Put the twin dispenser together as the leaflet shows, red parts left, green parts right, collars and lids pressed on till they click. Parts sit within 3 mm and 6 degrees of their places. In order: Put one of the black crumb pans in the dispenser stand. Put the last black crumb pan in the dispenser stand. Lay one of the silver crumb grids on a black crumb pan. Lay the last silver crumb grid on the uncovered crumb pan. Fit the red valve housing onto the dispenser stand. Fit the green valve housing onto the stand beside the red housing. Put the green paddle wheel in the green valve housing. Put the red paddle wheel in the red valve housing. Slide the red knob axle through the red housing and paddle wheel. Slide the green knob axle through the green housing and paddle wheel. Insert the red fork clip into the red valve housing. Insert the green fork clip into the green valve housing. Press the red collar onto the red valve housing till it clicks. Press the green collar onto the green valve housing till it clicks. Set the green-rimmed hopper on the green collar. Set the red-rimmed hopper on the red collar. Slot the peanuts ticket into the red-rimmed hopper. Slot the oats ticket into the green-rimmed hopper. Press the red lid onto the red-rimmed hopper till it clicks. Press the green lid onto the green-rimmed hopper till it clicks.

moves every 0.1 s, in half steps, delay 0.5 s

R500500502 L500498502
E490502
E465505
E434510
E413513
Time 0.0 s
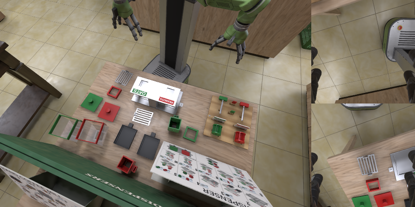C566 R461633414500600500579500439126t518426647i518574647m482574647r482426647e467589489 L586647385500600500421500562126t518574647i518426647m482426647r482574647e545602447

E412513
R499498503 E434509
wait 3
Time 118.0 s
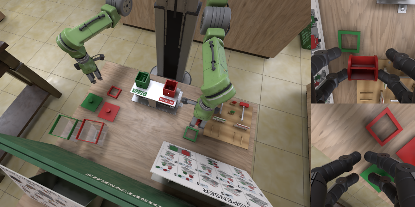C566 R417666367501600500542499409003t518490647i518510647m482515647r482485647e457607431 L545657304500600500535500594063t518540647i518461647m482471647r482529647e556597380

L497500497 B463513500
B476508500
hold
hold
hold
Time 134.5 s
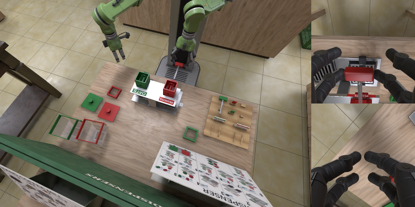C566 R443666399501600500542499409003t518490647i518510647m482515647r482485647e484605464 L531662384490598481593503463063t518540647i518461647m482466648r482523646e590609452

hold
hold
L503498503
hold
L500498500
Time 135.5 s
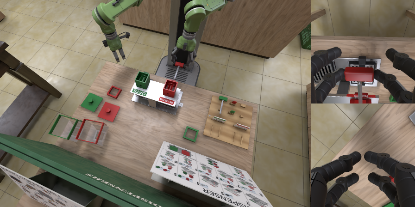C566 R443665399501600499542499409003t518490647i518510647m482515647r482485647e484605464 L532662384489598481593503463063t518540647i518461647m482466648r482523646e591609452

L497498488
L497498488
L498500492
hold
L500498500
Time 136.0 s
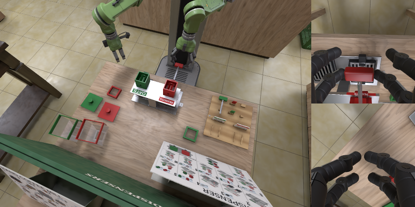C566 R443666399501600499542499409003t518490647i518510647m482515647r482485647e484605464 L531662382489598481593503463063t518540647i518461647m482466648r482523646e590609451

hold
hold
L499500496
L497500490
L496498485
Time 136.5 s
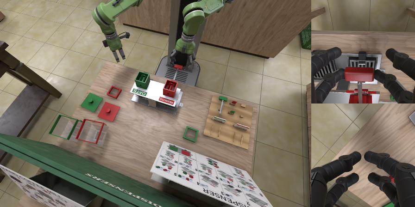C566 R443666399501600499542499409003t518490647i518510647m482515647r482485647e484605465 L530662380489598481593503463063t518540647i518461647m482466648r482523646e588609449

L493498481
L492498477
L492498477
L490498472
L489498466
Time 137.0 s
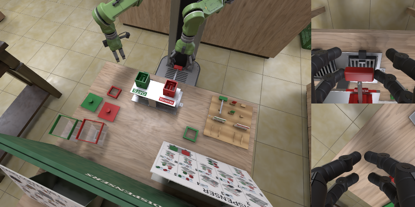C566 R443665399501600499542499409003t518490647i518510647m482515647r482485647e484605465 L530662378489598481593503463063t518540647i518461647m482466648r482523646e587609448

L488498462
L487498466
L491498473
L492498479
L495498483
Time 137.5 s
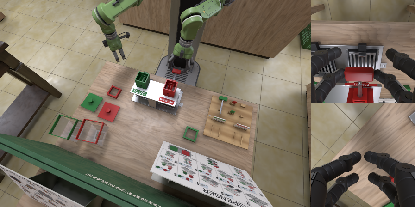C566 R443665399501600499542499409003t518490647i518510647m482515647r482485647e484605465 L527662371489598481593503463063t518540647i518461647m482466648r482523646e583609443

L495498483
L496498486
L495498491
L498498494
hold
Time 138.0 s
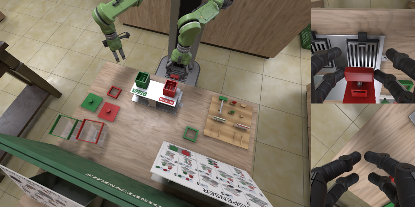C566 R443666399501600499542499409003t518490647i518510647m482515647r482485647e484605465 L524662364489598481593503463063t518540647i518461647m482466648r482523646e578608437

hold
hold
Lt500498500i500502500m500497500r500514500
Lm500495500
Lm500494500r500515501
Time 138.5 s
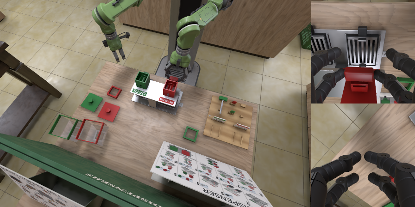C566 R443666399501600499542499409003t518490647i518510647m482515647r482485647e484605465 L523662360489598481593503463063t518540647i518461647m482466648r482523646e576608434

Lm500497500r500512500
Lm500500499r500504500
Lr500500499
hold
Lr500498500
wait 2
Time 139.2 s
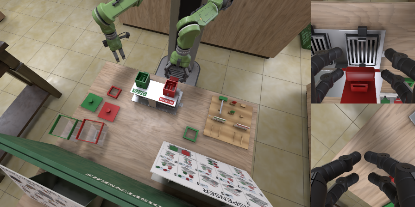C566 R443666399501600499542499409003t518490647i518510647m482515647r482485647e484605465 L523662361489598481593503463060t518538647i518462647m482461648r482538647e576608434

L508486521500502500500
L520474536
L542468534501502498500
L565472520503502495500
L587482500504504493500
L599492482506504492500
L603502468506504490500
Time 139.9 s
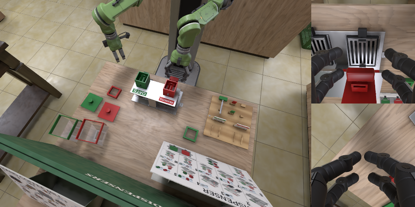C566 R443666399501600500542499409003t518490647i518510647m482515647r482485647e484605465 L525660364489598481593503462060t518538647i518462647m482462647r482538647e578608437

L603510460506504490500
L598520455504504491500
L595528452504502491500
L593536454502500491500
L594540456
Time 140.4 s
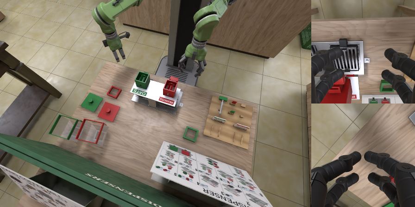C566 R443665399501600499542499409003t518490647i518510647m482515647r482485647e484605465 L543656364493599484592500460060t518538647i518462647m482462647r482538647e583607441

L596540464498496499500
L599540469494494502500
L596546479493492506500
L587550485492492508500
L562550494493492506500
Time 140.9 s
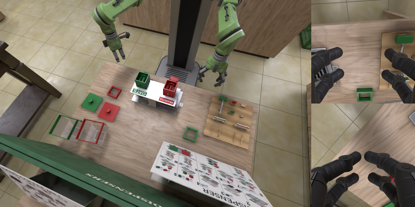C566 R443665399501600499542499409003t518490647i518510647m482515647r482485647e484605465 L568663352499599489590496458060t518538647i518462647m482462647r482538647e585608435

L537546498495494503500
L514528498
hold
hold
hold
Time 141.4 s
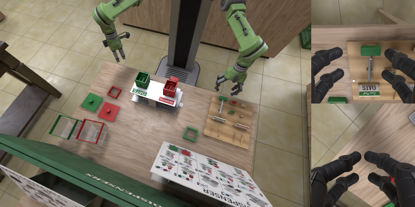C566 R443665399501600499542499409003t518490647i518510647m482515647r482485647e484605465 L591675346495599485593499463060t518538647i518462647m482462647r482538647e590610432

hold
L501518502
L498536501
L498548501501500502500
L500544500
